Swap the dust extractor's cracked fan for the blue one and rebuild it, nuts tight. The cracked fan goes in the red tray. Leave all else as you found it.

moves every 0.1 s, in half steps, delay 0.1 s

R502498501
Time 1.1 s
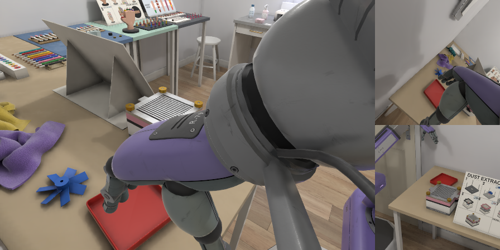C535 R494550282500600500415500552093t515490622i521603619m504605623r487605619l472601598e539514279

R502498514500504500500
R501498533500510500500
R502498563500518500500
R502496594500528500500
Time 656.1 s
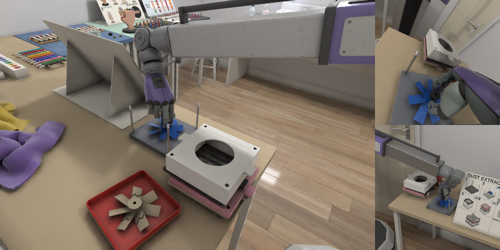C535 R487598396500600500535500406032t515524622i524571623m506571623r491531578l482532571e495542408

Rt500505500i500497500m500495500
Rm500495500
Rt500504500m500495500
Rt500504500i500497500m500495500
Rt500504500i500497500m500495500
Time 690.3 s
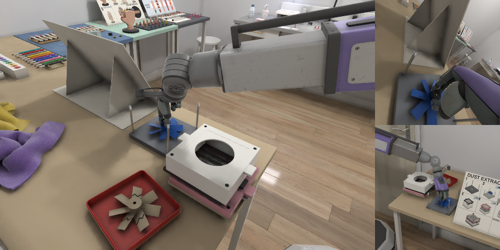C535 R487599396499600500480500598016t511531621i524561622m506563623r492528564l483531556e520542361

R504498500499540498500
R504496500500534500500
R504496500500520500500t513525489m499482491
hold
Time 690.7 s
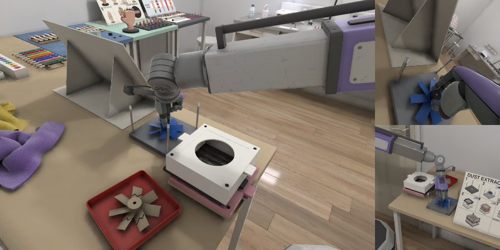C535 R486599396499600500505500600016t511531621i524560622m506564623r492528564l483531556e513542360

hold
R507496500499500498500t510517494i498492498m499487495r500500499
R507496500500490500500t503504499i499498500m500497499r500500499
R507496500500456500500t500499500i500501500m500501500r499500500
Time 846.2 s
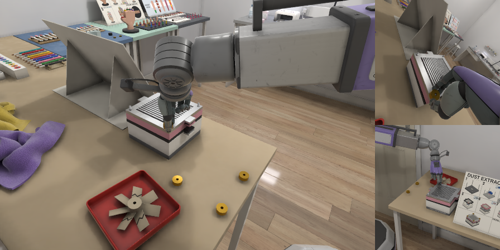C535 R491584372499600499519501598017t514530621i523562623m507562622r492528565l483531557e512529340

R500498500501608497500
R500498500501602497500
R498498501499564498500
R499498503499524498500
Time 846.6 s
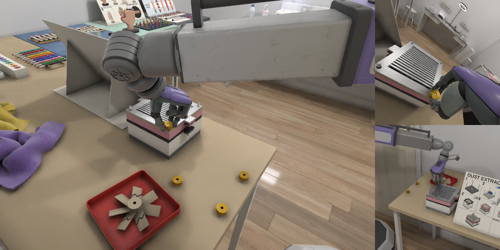C535 R491584372500600501576500565017t514530621i523563623m507562622r492528565l483531557e497530346

hold
hold
R500496500500496500500t505519493i499488497m499490496
R500494500500486500500t502507498i500496499m500497499r500500499
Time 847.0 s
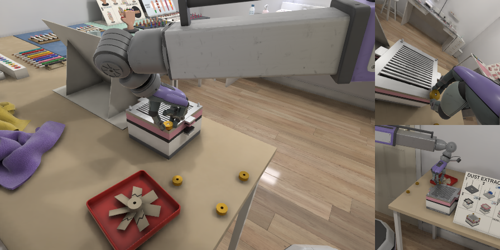C535 R491584372500600500583500556017t513530621i523562623m507562622r492528565l483531557e494530348

R501496502498452501500t500499500i499500500m500501500r500500501
R501496502498416501500t499499500i499500500r499500500
R501496502500398500500t499499500i499500500m500501500r500500499
R502496499501394502500i500500499r500500499
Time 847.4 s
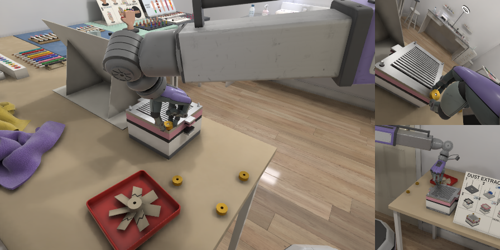C535 R491584372500600499552500586021t514529621i523565623m506564623r492528565l483531557e506529341

R502496499501396502500t499497500i500502500m500503500
R502498499501394502500t500495500i501506500m500506500r500500503l500500503
R503498501501394502500t501495500m500506499r500501506l499500505
R504498500499394503500t502498500m500504500l499501510
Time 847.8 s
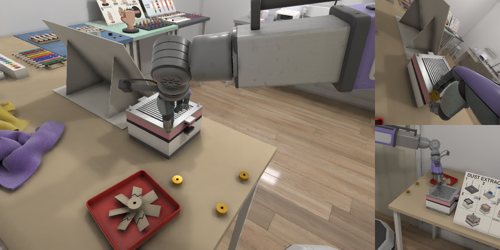C535 R490584372501600500488500599026t513526621i523567623m506567623r492528566l483531557e521528340

R504498500499396503500r499503506l500500506
R504498502499396503500r499501504l500501505
R502498503499398503500r499501503
R502498503498404501500r500501503l500501502
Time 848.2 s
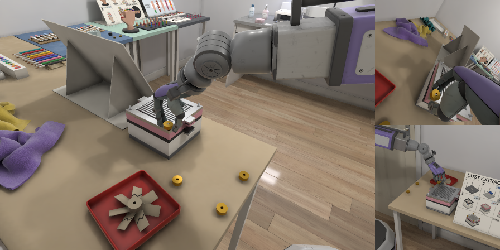C535 R491584372501600500422501563032t515524621i523571623m506571623r492530574l482531565e538528350

R501498502498402501500r500501503l500501502
R501498502497398502500l500501502
R501498502497396502500r500500502l500500504
R501496502497392502500l500500503
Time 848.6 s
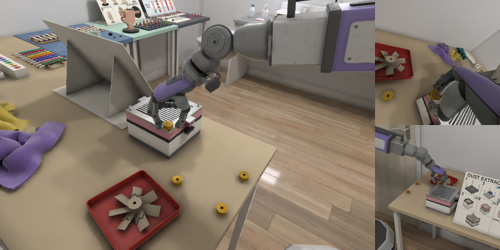C535 R491584372501600501400501496032t515524621i523571623m506571623r491531577l482532568e540528365

R500496500496392500500l500500501
R500498500497394499500l500500501
R501498502497396499500
R501498502496394498500
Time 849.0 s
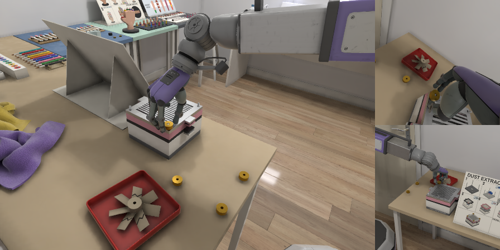C535 R491584372500600502431501427032t515524621i523571623m506571623r491531578l482532570e529529381

R500498500496394498500
R500498500499396498500
R501498502499394498500
R500498500498396497500
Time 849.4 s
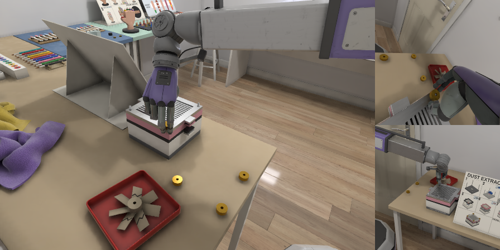C535 R491584372499600501501501400032t515524621i523571623m506571623r491531579l482532571e509529387

R502498499498428497500
R502498499501470497500
Rt500501501
R502498499499500498500
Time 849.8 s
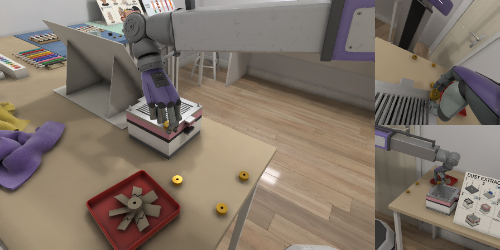C535 R491584372499600501550501413032t515524621i523571623m506571623r491531579l482532571e496530383

hold
Rt500501500i500499500m500499500
Rt500505500i500495500m500495500
Rt500506500
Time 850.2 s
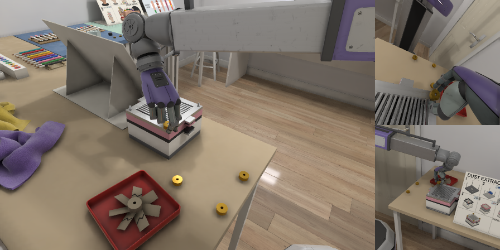C535 R491584372500600500550500413031t515524622i523570623m506570623r491531579l482532571e496530384

Ri500495500m500495500
Rt500506500i500495500m500495500
R503500501t500506499i500495499m500495500
Rt500506500i500499500m500499500
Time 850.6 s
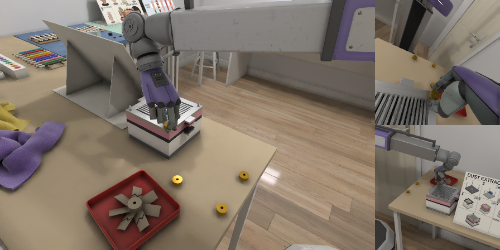C535 R491584372500600500550500413021t515529623i524565623m506565623r491531579l482532571e496530384

Rt501509497i499495499m500495498r500500498l501500499
Rt502520493i498490498m499490496r500499496l501499497
Rt503528487i498484496m499484493l502499496
R503500501500502500500t503528487r500499496l502499496
R502500499500536500500t504529487i498484495m500484493r500499496l502500496
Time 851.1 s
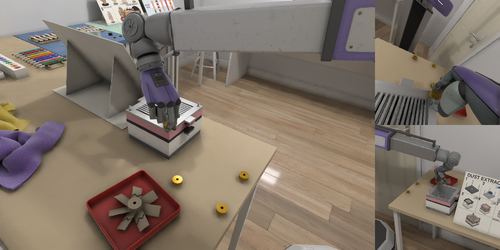C535 R491584372500600500550500413017t515531622i524563623m506563623r492531576l482531568e496530384

R503500501500580500500r500499496l501499496
R503500501500604500500r500499496l501499496
R503500501501610502500r500499496l501499496
R503500501499612503500r500499496l501500497
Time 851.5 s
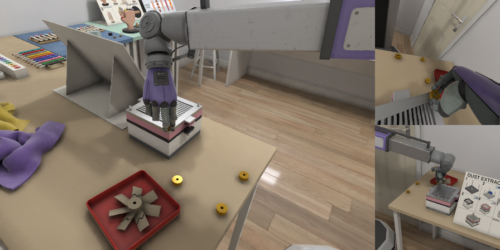C535 R491584372501600501505500400016t514531622i525562623m507563623r492529572l483530563e507530388

R503500501499614503500t508529486i496486496r500499496
R501498502501614502500t514529487r500499496l500500498
R503498501501612502500
R503498501501612502500t518527488i497485496m497484493r500500496l500501499
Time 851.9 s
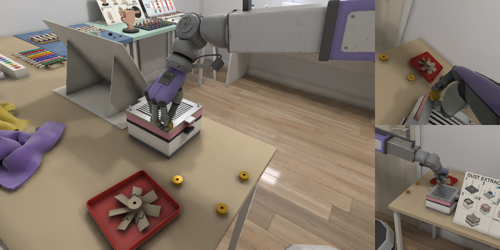C535 R490584372501600500424501435014t507533621i525562623m508562623r492528568l484530559e532529379

R503500498501612502500
R504500500501608502500t518528487m497482492l500501499
R504500502501602502500t521529486i497487496m497480491r500501497
R503498505504580502500
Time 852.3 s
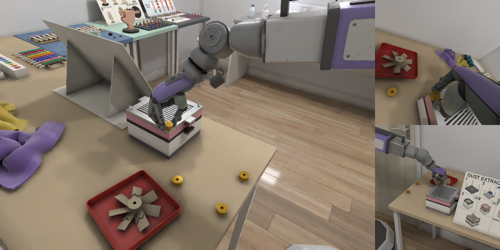C535 R491584371501600499400501498016t505533621i524559622m509568625r492528565l483531557e540528365

R501498509505544501500t512528488m495478491
hold
Rt497523489i498491496m494475490
Rt496516493
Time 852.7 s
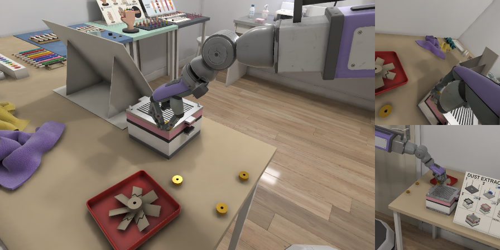C535 R490584370499600499405500533000t523546617i523553621m511567625r492529564l483531556e541528356

Rt496512495i498493498m495479492r499500500l500500502
R509494515t494497500i500503500m496489495r499500506l500501504
Rt493480504i501513502m497501497l500501511
R509494515t492474505i501517502m497506498r499502512l500500508
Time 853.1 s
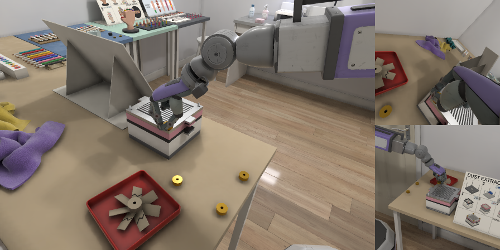C535 R490584370500600499405500533000t523547617i523557622m511567625r492529566l483531558e541528356

Rt491472505i500514501m496506498l500500506
R506498510502502499500t487474503m497505499r500502505
Rt493488500i500502499m498502499r500501502l500501505
Rt499500500m499500500
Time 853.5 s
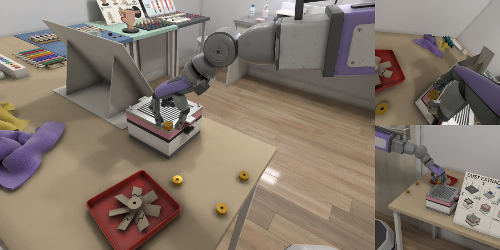C535 R491583372500600500406500534039t515520622i523573624m507574623r491531577l482531566e541528357

Rt502505500
R503498501t502506500
hold
R502498499
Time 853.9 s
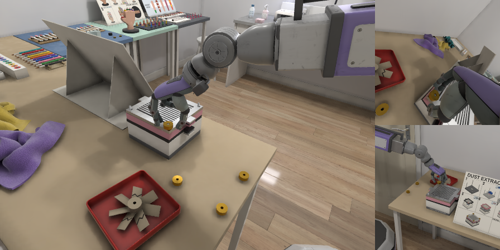C535 R491583372500600500406500534039t514520622i524574623m506574623r491531578l482532570e541528357

hold
hold
hold
R503500501500496500500t500503500i500497500m500497500
R503502501500486500500t501503500i500499500m500499500
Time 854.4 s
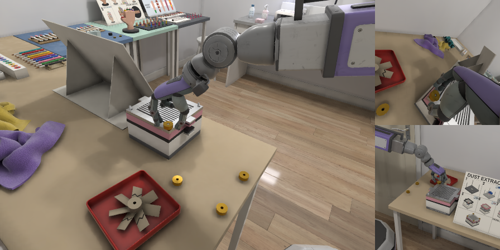C535 R491583372500600500406500534037t515521622i524574623m506574623r491531578l482532570e541528357

R503502501500456500500t501512497i499494499m500494498r500499497l500500499
R503500501498424501500t500501500i500499500m500499500r500500499l500500501
R501500502498408501500t500507498i500496499m500496499r500500498l501500500
R499498503498406501500t501514496i499493499m500493498r500499496l501500498
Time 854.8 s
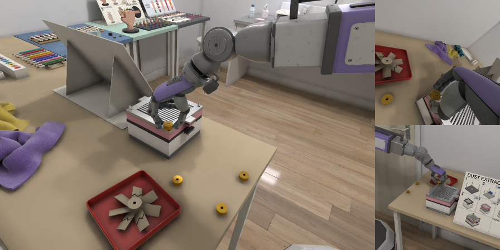C535 R491584371501600501400501495027t515528621i523570622m506570622r491531578l482532569e540528368

R499498503498436501500t502521493i499489498m500489497l502499496
Rt499494502i500503501m500503502r500500501l500501502
Rt498491502i501507501m500507502l500501502
Rt497490502i501508501m500507502l500501502
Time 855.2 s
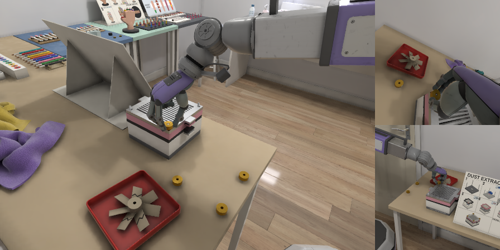C535 R491584372500600500409500459022t517530621i523566622m506567622r491531577l483532568e536529374

R500498500i500503501m500503501l500501502
Rl500500502
Rt500504500i500498500m500496500
Rt500507500i500495500m500494500
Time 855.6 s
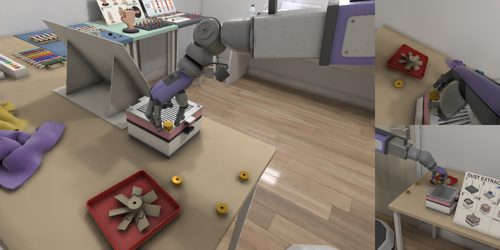C535 R491584372500600500409500459034t515523622i524571623m506572623r491531578l482532570e536529374

Ri500492500m500494500
Rt500506500i500492500m500494500
Rt500506500i500492499m500494500
Rt500501499i500494499m500494499
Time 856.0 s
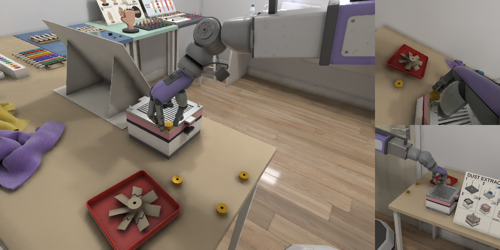C535 R491584372500600500409500459022t515528623i524564623m506565623r491531579l482532570e536529374

Rt501506498i500497499m500496498
Rt502517494i499493499m500492496r500499496l501500498
Rt503528489i498489497m499487494l501499496
Rt504530487i497486496m499485493r500499496l502499496
Rt502523491i498490497m499488495r500499496l502499496
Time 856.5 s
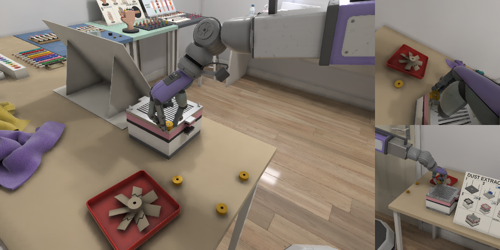C535 R491584372500600500409500459017t515530622i524561623m506563623r491531576l482531567e536529374

Rr500499496l501500496
R501498502500506500500r500499496l501499496
R501498502500520500500t503524490i498489497m500488495r500499496l501499496
R503498501500534500500t503526489i498488497m500487494r500499496l501500496
R503498501500538500500r500499496
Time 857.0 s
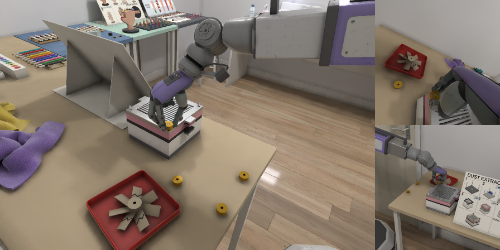C535 R491584372500600500406500465017t515530622i524561622m506563623r492529571l484530561e537529373

R501500502500538500500t505528488i497487496m499484493r500499496
R501500502500538500500t507528488r500500496l500500498
R501500502500538500500r500500496
R501500502500538500500t509528488
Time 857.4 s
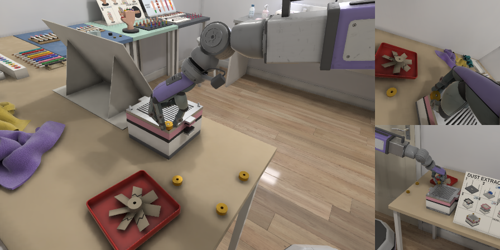C535 R491584371500600500400500492016t511531622i524560622m506564623r492528568l484531558e540528367

R502498503503532501500
Rt510528487r500500497
R504498502500504500500
hold
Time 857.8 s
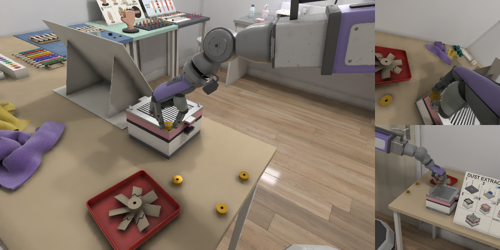C535 R491584371500600500401499513016t512531622i523560622m506564623r492528566l484531556e541528361

hold
R501500502500512500500
R501500502500524500500
R502498503499530498500
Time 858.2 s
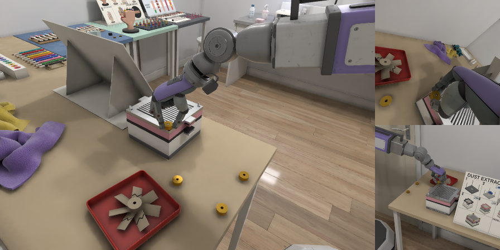C535 R491584371499600500401499516016t513531622i523560622m506564623r492528565l484531556e541528361

R504498502499528498500
R503500501502518499500
hold
Rt510528488m499483492r500501498
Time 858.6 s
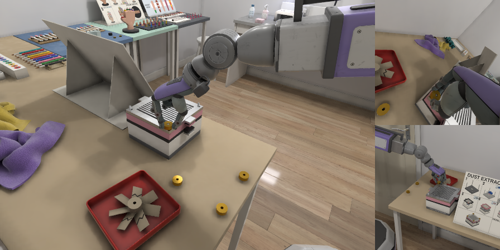C535 R490584371500600500406500534016t512531622i523560622m506564623r492528565l484531556e541528357

hold
hold
R504498502497512499500
R504498502498524501500
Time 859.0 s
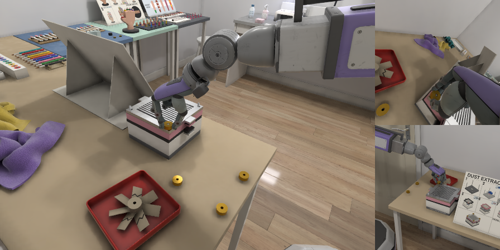C535 R490584371500600501406500534016t513531622i523560622m506564623r492529565l484531556e541528356

R504498502500528500500
R503498501502528499500t511528488i498486496
R503498501500518500500
hold
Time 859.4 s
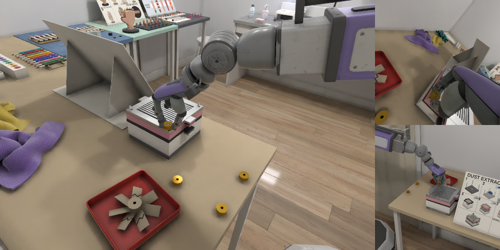C535 R491584372500600500413500550016t513531622i524560622m506563623r492529564l484531556e540528353

hold
R503500501499544498500
R503500501499582498500
R503498501502570499500
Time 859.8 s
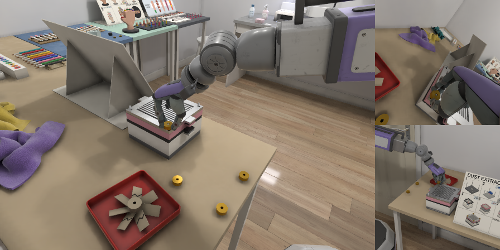C535 R491584371500600499421500561015t513531622i525559622m506563623r492529564l484531556e538528350

R504498502503532501500t512527488i496487496
hold
hold
R503500501499546498500
